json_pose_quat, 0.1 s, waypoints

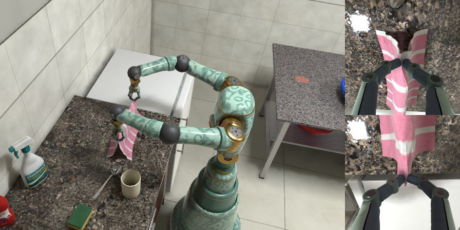R 514 -125 125, 0 0 -100, 100 -6 0, 0, tips 0 -2 95, 0 9 95. L 529 154 125, 0 0 -100, 100 -5 0, 0, tips 0 4 97, 0 -6 97. Camera 244 1112 1272, 4 -71 -70, -99 -13 8
{"right": {"position": [0.514, -0.125, 0.125], "rotation": [0.002, -0.727, -0.687, -0.001], "gripper": 0.000, "thumb": [0.000, -0.002, 0.095], "index": [0.000, 0.009, 0.095]}, "left": {"position": [0.529, 0.154, 0.125], "rotation": [0.001, -0.724, -0.689, -0.001], "gripper": 0.000, "thumb": [0.000, 0.004, 0.097], "index": [0.000, -0.006, 0.097]}}

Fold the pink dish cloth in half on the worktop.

{"right": {"position": [0.515, -0.127, 0.141], "rotation": [0.001, -0.727, -0.687, 0.000], "thumb": [0.000, 0.006, 0.091], "index": [0.000, -0.002, 0.090]}, "left": {"position": [0.530, 0.153, 0.141], "rotation": [0.001, -0.718, -0.696, 0.002], "thumb": [0.000, -0.007, 0.091], "index": [0.000, 0.010, 0.088]}}
